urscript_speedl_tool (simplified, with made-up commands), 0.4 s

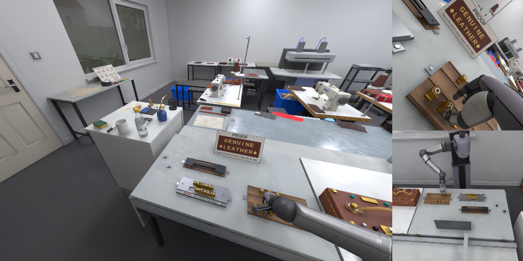R 304 633 316, 0 100 0, 30 0 95, 13, tips 13 21 104, 13 58 105, 5 37 62, -8 34 55. Base. Camera 672, 0 57 82, 100 0 0

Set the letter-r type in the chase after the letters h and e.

speedl(in_tool([0.000, 0.000, 0.004, 0.00, 0.00, 0.00]), a=5)
rq_move(241)
set_thumb([0.000, 0.012, 0.000])
set_index([0.000, -0.013, 0.000])
set_middle([0.000, 0.000, 0.000])
set_ring([0.000, 0.000, 0.000])
set_base([0.000, 0.000, 0.000])
